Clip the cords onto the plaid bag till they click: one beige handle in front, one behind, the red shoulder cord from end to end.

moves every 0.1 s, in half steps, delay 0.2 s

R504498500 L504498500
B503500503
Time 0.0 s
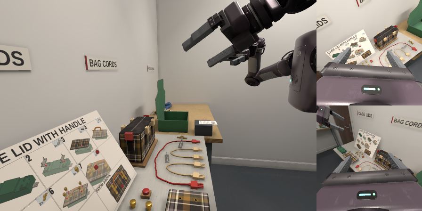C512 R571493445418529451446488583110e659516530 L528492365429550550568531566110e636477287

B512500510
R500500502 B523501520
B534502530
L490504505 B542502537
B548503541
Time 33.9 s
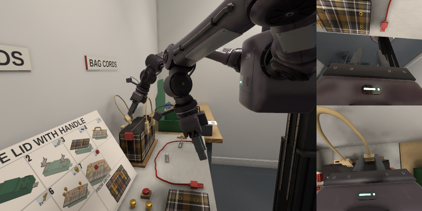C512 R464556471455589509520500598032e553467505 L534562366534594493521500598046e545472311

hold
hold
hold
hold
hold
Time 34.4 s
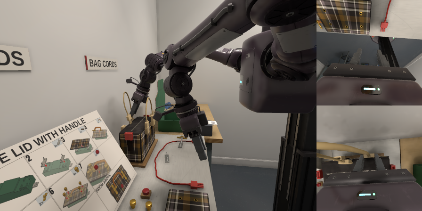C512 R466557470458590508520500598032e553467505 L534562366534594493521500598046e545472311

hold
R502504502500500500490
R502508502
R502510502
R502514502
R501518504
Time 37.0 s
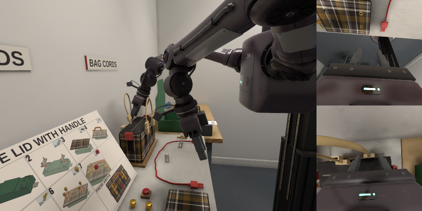C512 R466560470458590509519500598054e552469505 L534562366534594493521500598046e545472311

R522464487497500483500
R523462482497500481500
R520466475497500483500
R508478465496500487500
R499490457498500489500
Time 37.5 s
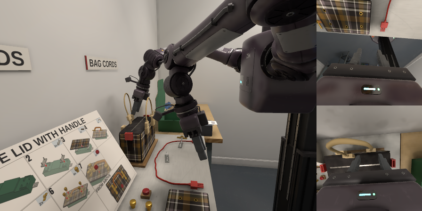C512 R471552466470595506519500598054e552465500 L534562366534594493521500598046e545472311

R491500454
R487504455
R487510467501502506500
R487516480501502516500
R485520491504500523500e499506504
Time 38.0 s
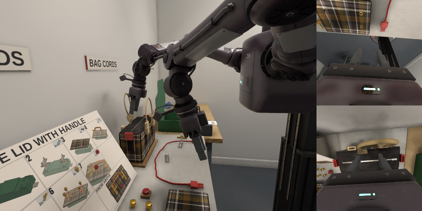C512 R468551454476597505519500598054e548467489 L534562366534594493521500598046e545472311

R486518500504500525500
R490512500503500521500
R496508501502500514500
R500504502
hold
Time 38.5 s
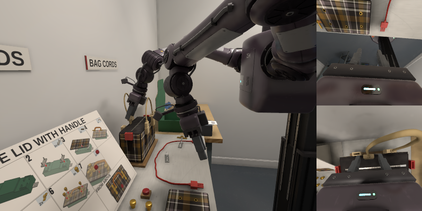C512 R464556452458590508520500598054e548468492 L534562367534594493521500598046e545472311

hold
R504498503500500500460
R504498503500500500460
R502498500500500500460
R502500500500500500460
R504500501500500500466
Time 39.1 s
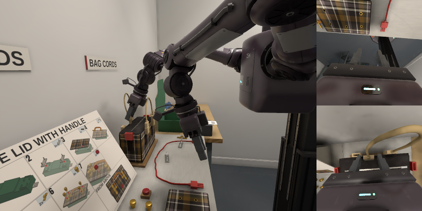C512 R464556452457590509520500598034e548468492 L534562366534594493521500598046e545472311

R504500503
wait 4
R502494500
R501488496
R496482485
R492484476500500498500
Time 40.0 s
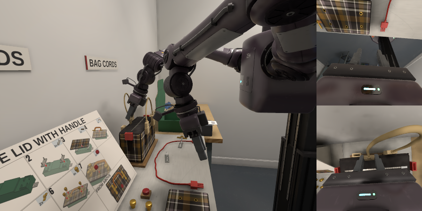C512 R464556452457590509520500598031e548468491 L534562366534594493521500598046e545472311

R485490465
R484496459500498498500
R487500467500498498500
R493500481
R497498491
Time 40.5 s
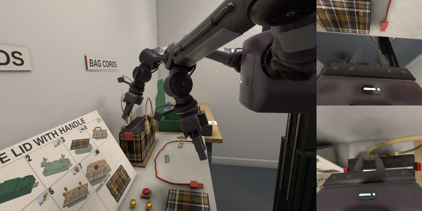C512 R460554443458591509519499598031e545470481 L534562366534594493521500598046e545472311

R502498498498500500500
R504498503
hold
R502498502500500500508
R500500502
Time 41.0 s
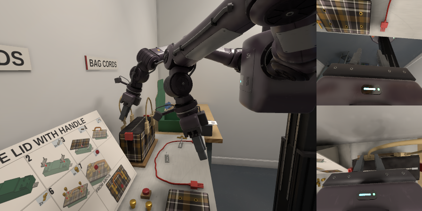C512 R459554441459591508519500598031e545470480 L534562367534594493521500598046e545472311

R495504503
R491506505
R491508505
R498510502
R504510501500502498500
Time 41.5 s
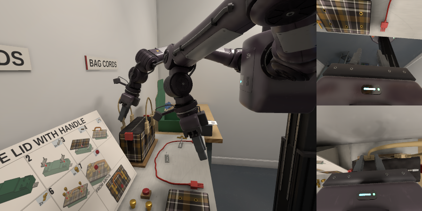C512 R457555442459591508519500598031e544472478 L534562366534594493521500598046e545472311

R512506500499502496500
R516502501499500494500
R516500499
R516500499499500496500
R512500500499500496508
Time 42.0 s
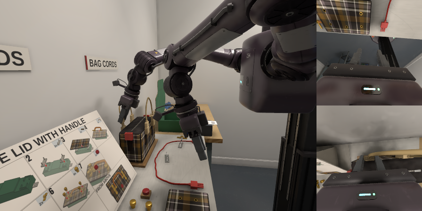C512 R458557441462592508520500598032e544473477 L534562366534594493521500598046e545472311

hold
hold
hold
hold
hold
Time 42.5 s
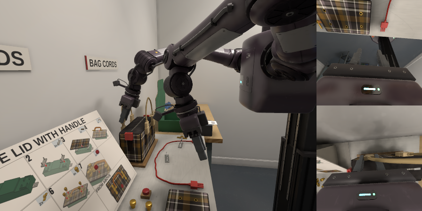C512 R459557441463593508520500598032e544473477 L534562366534594493521500598046e545472311

R506504501500500498490
R506508501
R506512503
R504516503498500500500
R504520503
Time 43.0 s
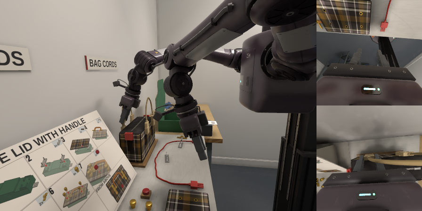C512 R459558441463593508520499598032e544473477 L534562366533594493521500598046e545472311

R504516503
R504518503500498498500
R504524503
R504528501
R504532501
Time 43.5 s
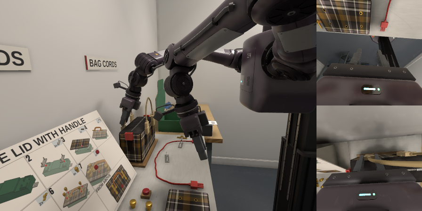C512 R459559441463593507519500598031e544475478 L534562366533594493521500598046e544472311

R504534501
R506530501499498496500
hold
hold
hold
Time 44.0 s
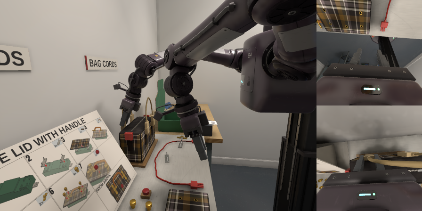C512 R459561441463592507519500598031e543476477 L534562366533594493521500598046e544472311

R506516501498500498500
R506504501498500498515
R506502501
R506500501500500500500
hold
hold
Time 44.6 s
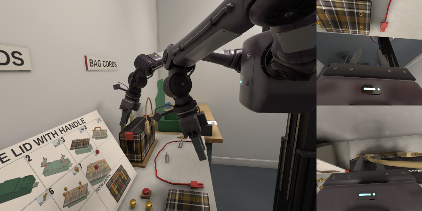C512 R459561441464593507519500598038e543475478 L533562366534594493521500598046e544472311

hold
hold
R506492503 L501496504
R510482502 L501496508e491488515
R518464499 L499498516499500496500e482482525
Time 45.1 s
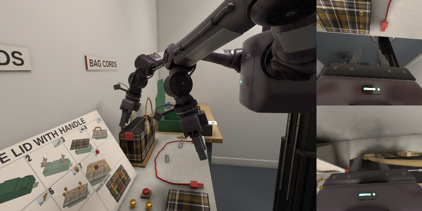C512 R459561441463593507519500598046e544475478 L534562366534594493521500598046e544472311

R525448498 L498504524497500493500e472484536
R531436499498500498500e515460507 L499518530498500489500e462494546
R536426500499500494500 L498530534498500488500
R546418502498500489500 L498542534496500485500
R556418505497500483500 L499552532496502485500
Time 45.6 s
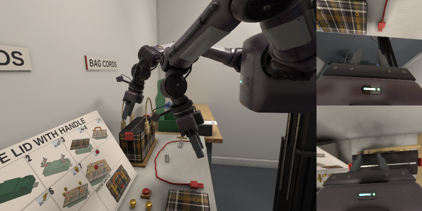C512 R465548440464593507519500598046e548464482 L533564372540591491521500598046e537470321

R564424515495500479500e527452508 L501556529496502485500
R573434522494500477500e537440508 L502558525496500485500
R584454532494502475500e537448520 L504556523498500486500
R591476539496502475500e535462532 L505550519498500488500
R592504545496500475500e531478544 L503542517498500489500
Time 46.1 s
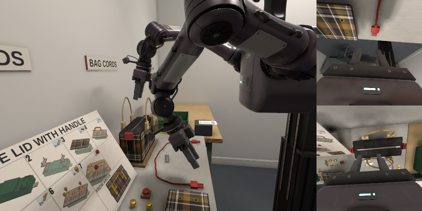C512 R481528443480598503520501598046e557449487 L532579380553584488522500598046e525479336

R592528547494500475500e522498552 L502532512497500491500
R590546547494500473500e511514555 L501520506
R584558544494500473500e504524551 L502512502500500498500
R581566540494500475500
R579568535496500475500 L502500500
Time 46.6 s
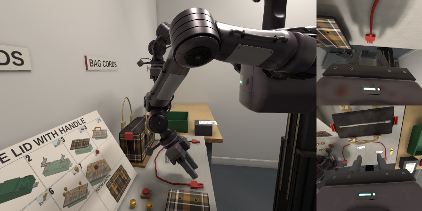C512 R505534455504600498520501598046e563449502 L532589383560579486522500598046e522485344

R578570533496502475500
R574572532494502475500
R570574532494500475500
R570576528496500475500
R569578525496500475500
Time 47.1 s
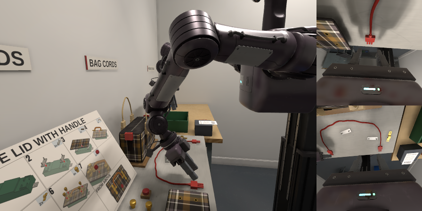C512 R526553465528596493521501598046e563459514 L532589383560579486522500598046e522485344

R567580525496500475500
R565580525496500477500
R563580523494500477500
R558574520496500477500
R546564516497500481500
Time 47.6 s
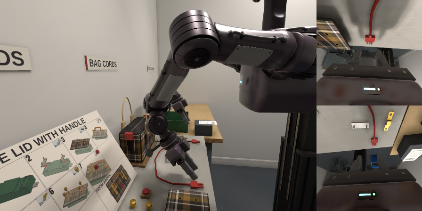C512 R544576472549586489521500598046e560474519 L532589383560579486522500597046e522485344

R531546509498500488500e488548500
R519526505499500494500e495536505
R510510504e498518502
hold
R502498500500500500500
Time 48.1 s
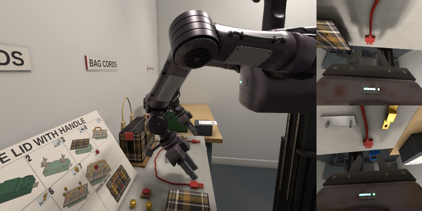C512 R553589475561578487521500598046e558484519 L532589383560579486522500598046e522485344

hold
hold
R502500498
hold
L502500498
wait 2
L502498498
hold
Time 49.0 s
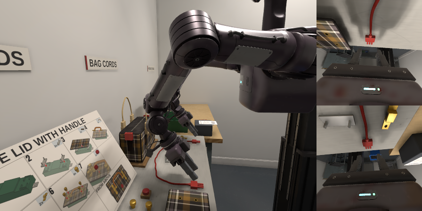C512 R553589475561578487521500598046e558484519 L532589383560579486522500597046e522485344

R500502500500500500496 L502502500500498500496
R498510500 L500510500
R496522499 L498522500
R492534501 L498534500
R492538501 L498536500500498502500
R494534499 L498532500
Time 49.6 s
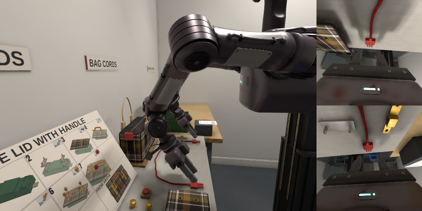C512 R552594475561578487521500598042e556487517 L532594383560579487521500598042e521488345

R498526500e491526490 L500524500
R500516500e496526499 L502514500
R502506500e500518500 L502506500
hold
hold
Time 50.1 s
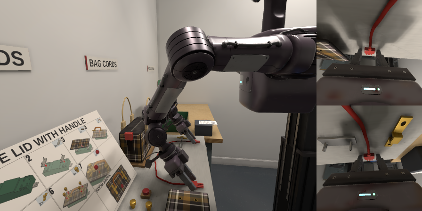C512 R551600475561578487521500598042e554494516 L531600383560579487521500598042e521492347

hold
R502500500500500500460 L502500498500500500460
R502500500500500500460 L502500500500500500460
R502500498500500500460 L502500500500500500460
hold
R502498500 L502498498500500500468
R502498500500500502468
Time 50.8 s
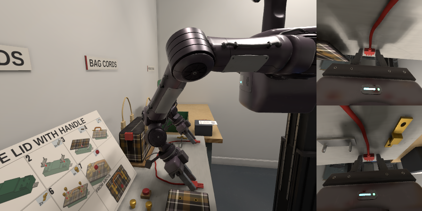C512 R551600475561578487521500598035e554494516 L531600383560579487521500598032e521492347

hold
hold
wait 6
R502500498
hold
hold
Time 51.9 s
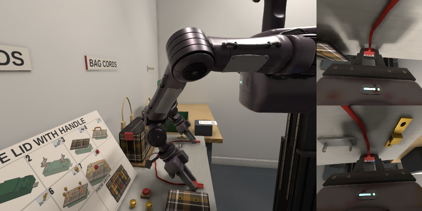C512 R551600476560579486521500598031e555494517 L531600383560579487521500598031e521492347

hold
R498492500498498502500 L498494502502502500500
R493484503493496503500 L493486505506504501500
R482472511485492508500 L482472511516508503500
R471460518475488514500 L468458519524514504500
R458444523468484519500 L457444525532518505500
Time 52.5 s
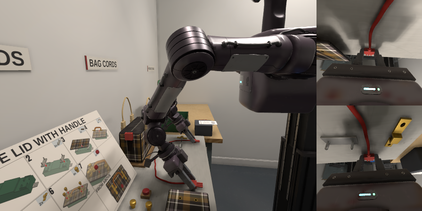C512 R549598476559579485519505598031e556491518 L529598384559580489523497597031e521490346

R447434526464478522500 L450436530537522508500
R443428525463476526500 L446428534541526511500
R441426525463476528500 L446424534543526511500e511468484
R442422523463476530500e525472518 L446422532542526513500e513468484
R444420521464474533500e524476516 L448420532540528517500e512466490
